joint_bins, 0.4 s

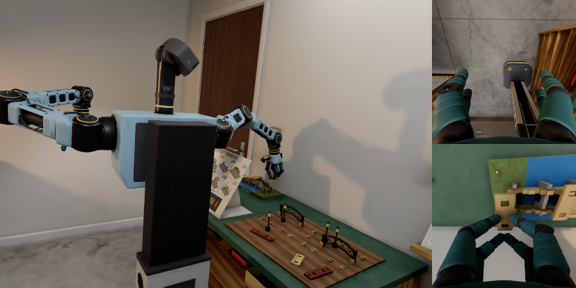R joints 113 46 124 54 41 53 98, 294 -770 125, -1 -20 -98, 100 1 -1, 12, tips 18 -12 131, 19 16 131, -19 6 130, -19 -5 130. L joints 106 53 -92 107 -77 98 -35, 450 208 280, 0 0 -100, 0 -100 0, 112, tips 19 66 131, 19 -66 131, -19 -66 131, -19 66 131. Torso joints 774. Base. Camera -885 362 567, 84 -52 -18, -51 -86 9

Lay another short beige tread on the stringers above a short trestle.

109 132 141 115 131 127 133 0 128 128 128 128 128 128 128 128 128 128 128 128 128 128 128 128 128 128 128 255 128 128 128 128 128 128 128 128 128 128 128 128 128 128 128 128
